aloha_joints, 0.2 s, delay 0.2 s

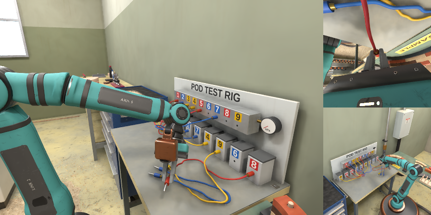R joints 29 -16 125 -28 91 129, 314 -256 78, -50 -26 -83, 46 -89 0, 13. Camera -61 -607 479, 68 68 -28, 70 -71 -2
[0.500, -0.277, 2.188, -0.482, 1.589, 2.248, 0.12]

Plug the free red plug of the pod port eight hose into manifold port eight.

[0.457, -0.327, 2.143, -0.596, 1.526, 1.939, 0.00]
